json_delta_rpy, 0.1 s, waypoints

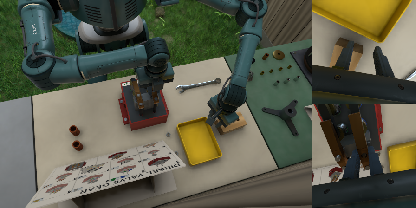R 396 76 191, 1 0 -100, 1 100 0, 18. L 519 300 61, 0 -1 -100, -97 -24 0, 39. Base. Camera 754 -57 881, -40 17 -90, 28 96 5

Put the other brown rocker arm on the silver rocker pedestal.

{"right": {"position": {"x": -0.9, "y": 1.5, "z": -4.5}, "rotation": {"roll": 0.1, "pitch": 0.4, "yaw": -0.5}, "grip": 0.07}, "left": {"position": {"x": 0.1, "y": 0.4, "z": 0.4}}, "base": {"forward": 0.2, "left": 0.4, "turn_left": 0.0}}
